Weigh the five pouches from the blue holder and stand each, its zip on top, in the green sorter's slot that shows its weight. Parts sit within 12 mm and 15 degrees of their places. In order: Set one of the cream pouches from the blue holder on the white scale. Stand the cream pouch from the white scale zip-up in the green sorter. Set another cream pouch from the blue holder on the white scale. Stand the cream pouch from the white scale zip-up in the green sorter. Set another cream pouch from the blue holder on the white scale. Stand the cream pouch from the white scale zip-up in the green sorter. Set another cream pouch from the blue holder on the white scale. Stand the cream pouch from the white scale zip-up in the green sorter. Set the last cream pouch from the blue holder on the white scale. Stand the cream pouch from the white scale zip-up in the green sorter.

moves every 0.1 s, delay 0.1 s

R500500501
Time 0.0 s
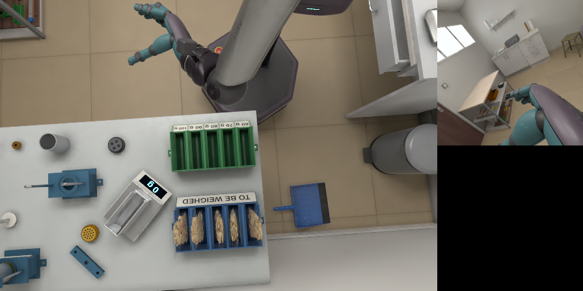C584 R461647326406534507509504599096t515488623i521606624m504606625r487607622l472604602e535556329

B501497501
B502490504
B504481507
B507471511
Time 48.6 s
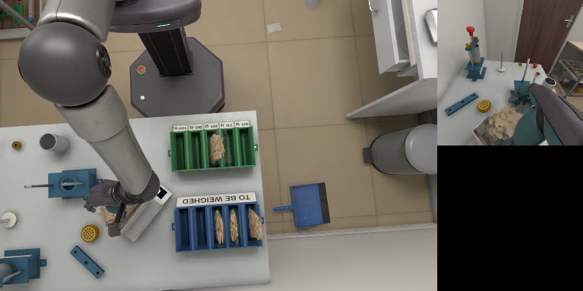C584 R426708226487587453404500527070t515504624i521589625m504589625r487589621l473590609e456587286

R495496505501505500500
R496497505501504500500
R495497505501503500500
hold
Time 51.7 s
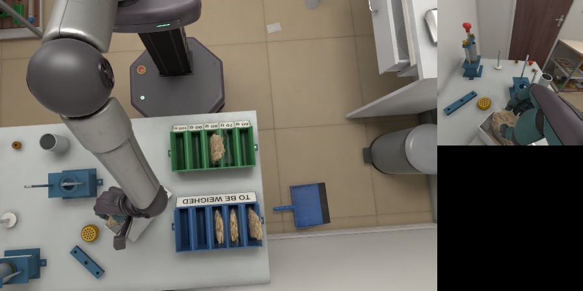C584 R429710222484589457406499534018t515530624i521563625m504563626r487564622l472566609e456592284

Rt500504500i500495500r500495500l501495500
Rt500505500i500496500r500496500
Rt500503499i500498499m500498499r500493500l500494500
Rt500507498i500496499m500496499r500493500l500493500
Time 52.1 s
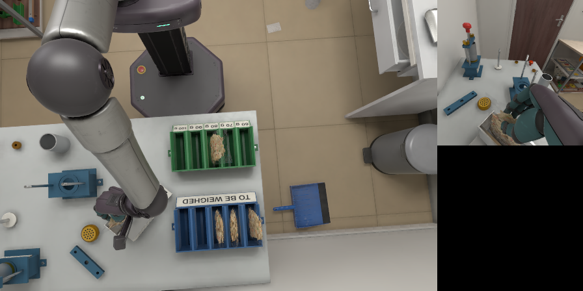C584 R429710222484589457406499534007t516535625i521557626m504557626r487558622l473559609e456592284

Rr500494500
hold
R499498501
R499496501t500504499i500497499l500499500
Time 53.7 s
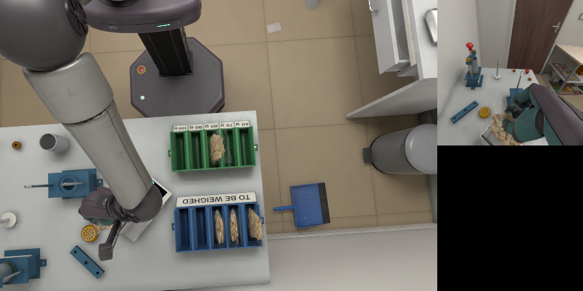C584 R431686223484589457406499534000t515539624i521555625m503553625r487550622l472551609e454575294

hold
hold
hold
R503493503
R507485505499499500500
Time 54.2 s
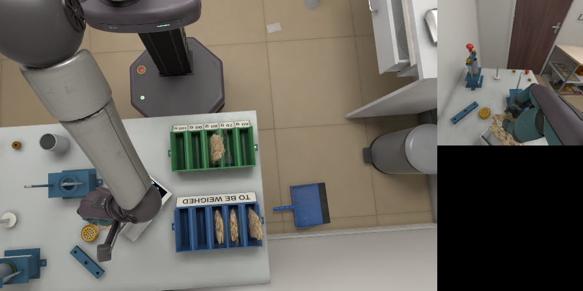C584 R431685223484589457406499534000t515539624i521555625m503553625r487550622l472551609e453574294

R515471510499497500500
R522460514500494500500
R532453520500491499500
R540453525500489500500
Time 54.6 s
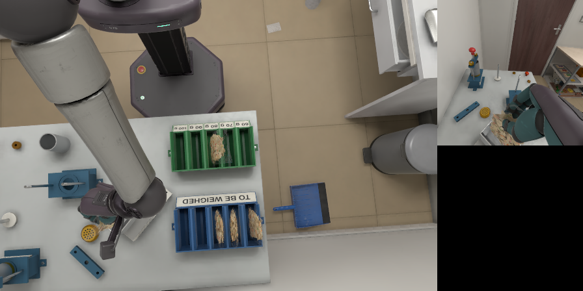C584 R436676226485588456405499531000t515539624i521554625m503553625r487550622l472551609e454569299

R549462531500487500500
R556474535500485500500e516474533
R561486537500484500500e518480528
R564494538500484500500e519486524
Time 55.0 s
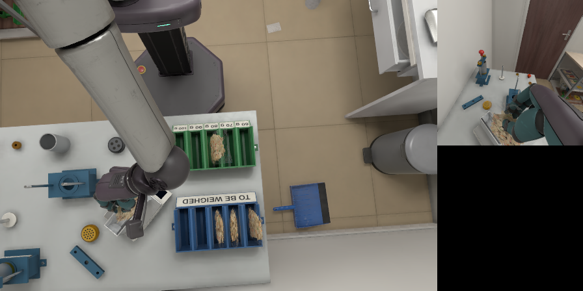C584 R452665235492588454401500517000t515539624i521554625m503553625r487550622l472551609e457559311

R565498539500484500500e518490521
R565499539500483500500e518492519
R564499539500483500500
R564499539501483500500
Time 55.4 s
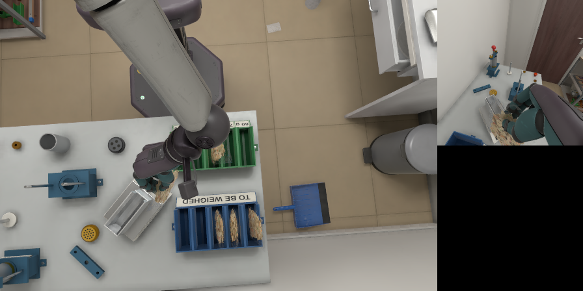C584 R473664247500588453400499499000t515539624i521554625m503553625r487550622l472551609e463555318

R564499539501483500500
R564499539500483499500
R564499539500483499500
R564501539500483499500
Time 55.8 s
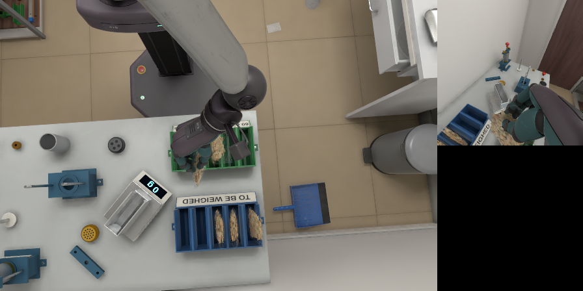C584 R491664257507589454402499483000t515539624i521554625m503553625r487550622l472551609e468553322

R561507536500484500500
R557515534500485500500
R549530529500487500500
R540543525500489499500
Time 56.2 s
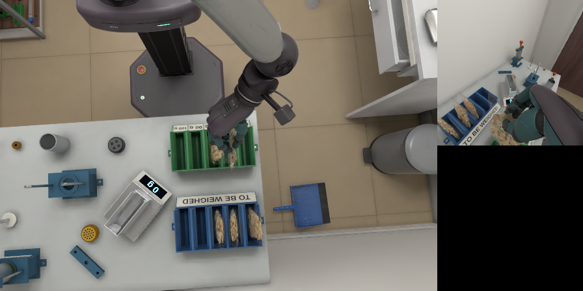C584 R514667270516589456407499464000t515539624i521554625m503553625r487550622l472551609e476555323

R530555519500491499500
R522559514500494499500
R512554509500496500500
R505543506
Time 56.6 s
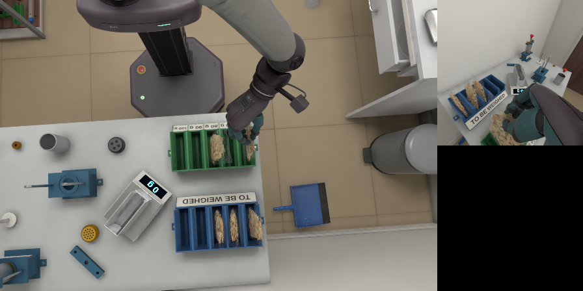C584 R523681275520588458410500456000t515539624i521554625m503553625r487550622l472551609e488565318

R501527504
R500514502
hold
hold
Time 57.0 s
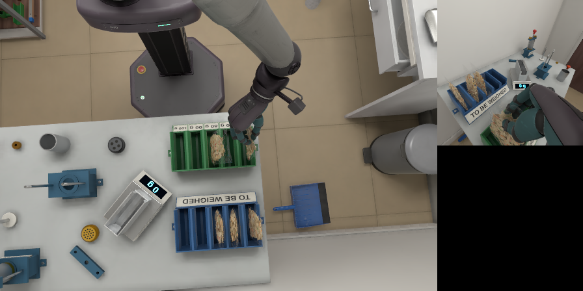C584 R525693277521589458411499454000t515539624i521554625m503553625r487550622l472551609e495572315

hold
hold
hold
hold
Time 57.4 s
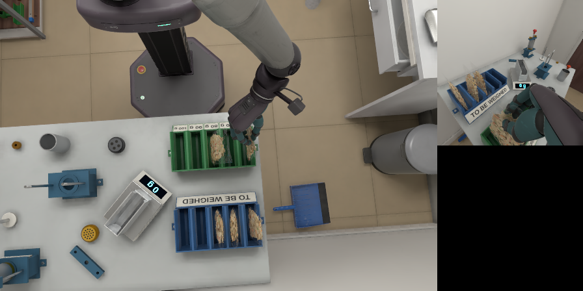C584 R525693277521589458411499454000t515539624i521554625m503553625r487550622l472551609e495573315

hold
hold
hold
hold
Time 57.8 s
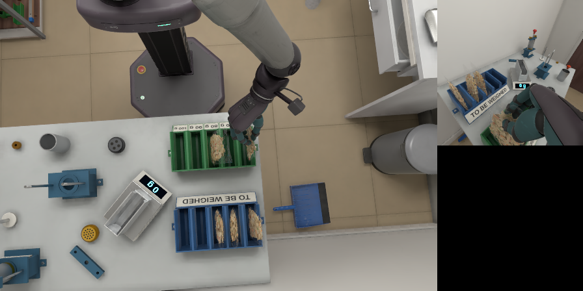C584 R525693277521589458411499454000t515539624i521554625m503553625r487550622l472551609e495573315

hold
hold
hold
hold
hold
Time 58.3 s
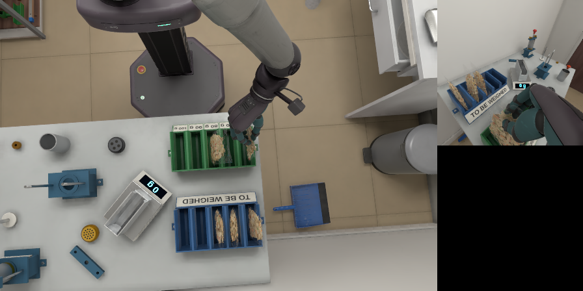C584 R525693277521589458411499454000t515539624i521554625m503553625r487550622l472551609e495573315

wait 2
R498501502
R498504502
R498511502
R498516502
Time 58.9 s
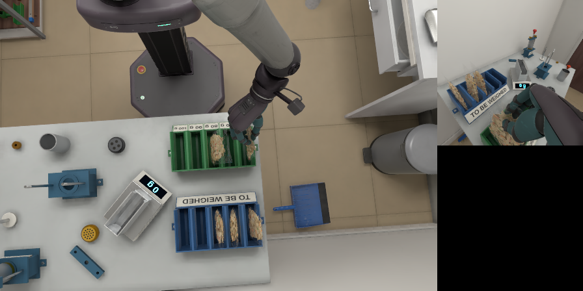C584 R525693277521589458411499454000t515539624i521554625m503553625r487550622l472551609e495573314

R499519501
R499519501
R499518501e512514498
R499517501
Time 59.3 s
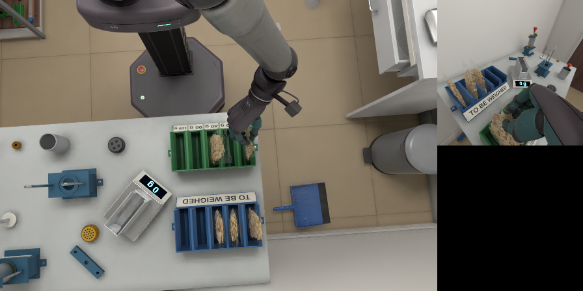C584 R525699277521589458411499454000t515539624i521554625m503553625r487550622l472551609e498577313

R499516501
R499517500
R499519500
R500522500
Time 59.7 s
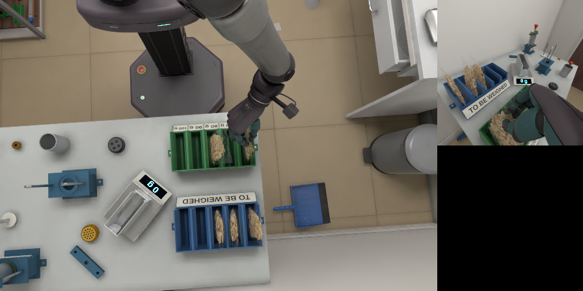C584 R525705277521589458411499454000t515539624i521554625m503553625r487550622l472551609e501581312

R502527501
R503529501
R503528501
R502523501
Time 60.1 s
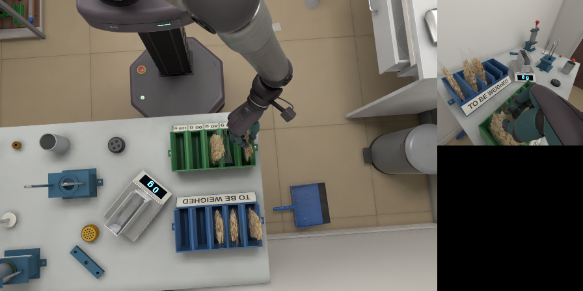C584 R525712277521589458411499454000t515539624i521554625m503553625r487550622l472551609e505588310

Rt501502499i500501500m501501500r500503500l500503500
R500507501t500497500i500504500m500505500r500508500l500505500
Rt500494501i500507501m500508501r500511500l500512500
R499500501t500493501m500507501l500509500
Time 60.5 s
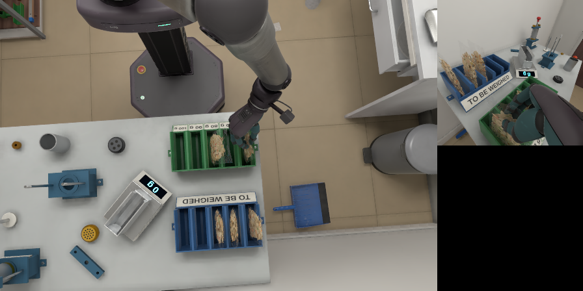C584 R526719277521589458411499454002t515538623i521556625m504555625r487553622l472554609e507593310

Rr500506500l500507500
Rt500498500
hold
hold
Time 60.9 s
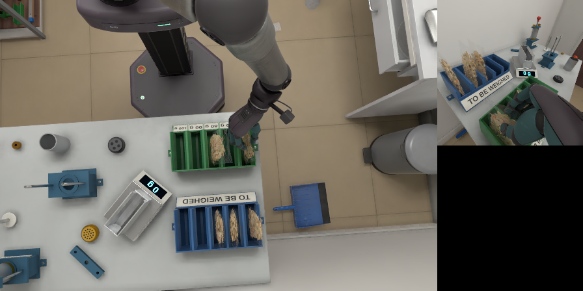C584 R526719277521589458411499454015t515532624i521561626m504562626r487562622l472564609e507594310

R501499501
R503499501
R505499501
R506500502
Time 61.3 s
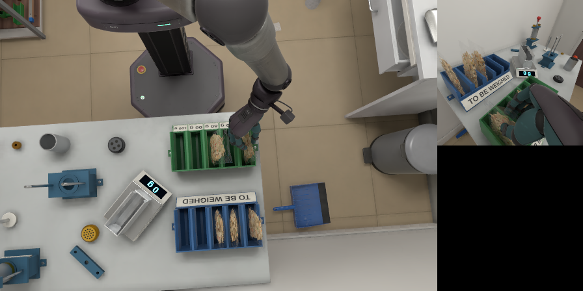C584 R527719277521589458411499454015t515532624i521561626m504562626r487563622l472564609e507594310

R507500502
R506500502
R504499501
hold
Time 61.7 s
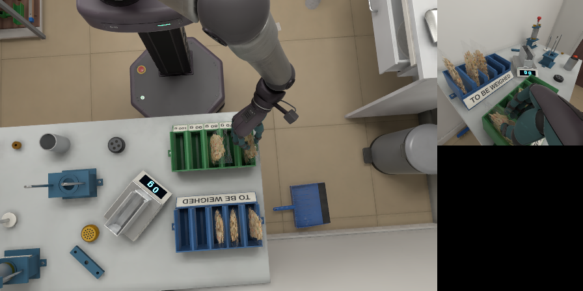C584 R529719277521589458411499454015t515532624i521561626m504562626r487563622l472564609e508594310

hold
hold
hold
R500494501
R500488501
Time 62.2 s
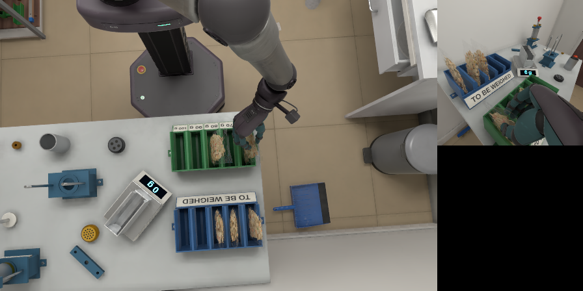C584 R529719277521589459411499454015t515532624i521561626m504562626r487563622l472564609e508595310

R501478501
R502470501
R502462501
R500459500
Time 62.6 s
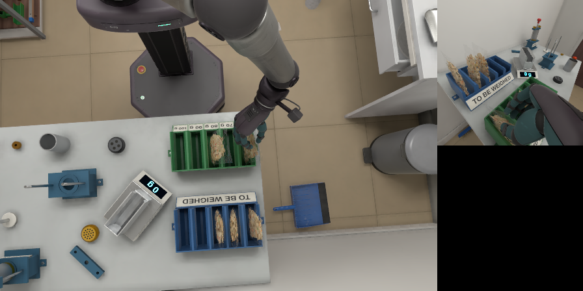C584 R530715277521589458411500454015t515532624i521561626m504562626r487563622l472564609e506590311

R496461495
R490467487500501500500t500495500i500506499m500505499r500505500l500505500
R481475472499502499500t500493500i500508499m500507499r500507500l500508500
R473483459499503499500i500507500m500506500
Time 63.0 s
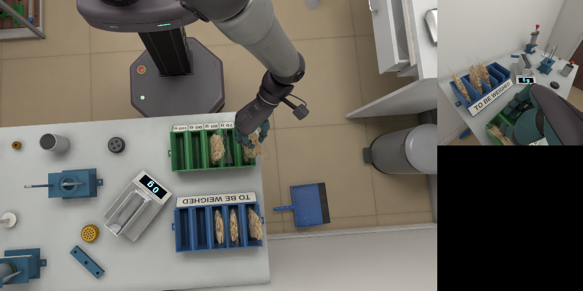C584 R530703276521589459411500454015t515532624i521561626m504562626r487563622l472564609e501581312

R466490448499503499500
R462495442499503499500
R460498439498504499500t500499500
R459500439498504500500e480505481
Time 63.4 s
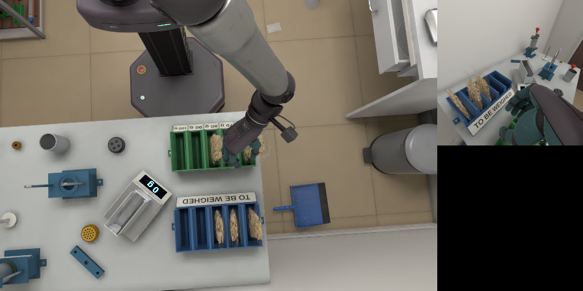C584 R521698261520588457410500457029t515525624i521569626m504569625r487570622l472572609e493578308

R461506441498504500500e483510480
R464512446498503500500e487516479
R471523457e493524479
R479530470499502499500
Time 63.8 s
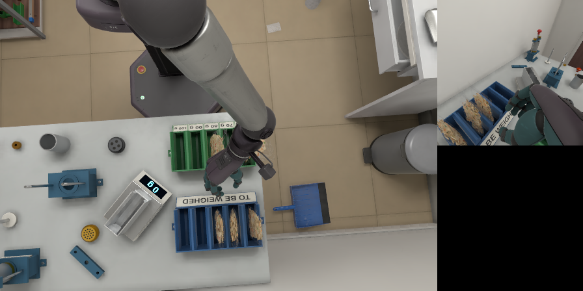C584 R510699243519587455408500460029t515524624i521569626m504569625r487570622l472572609e487580301

R487529484
R494523493
R497514498
hold
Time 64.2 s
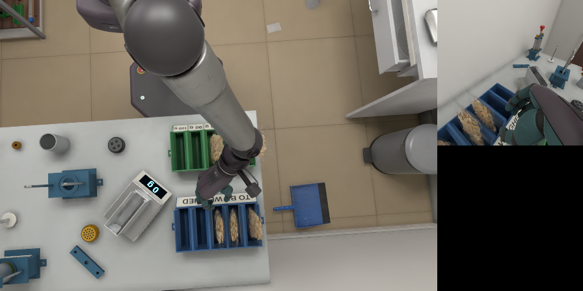C584 R504708233519587454407500462029t515524624i521569626m504569625r487570622l472572609e487588296

hold
hold
hold
hold
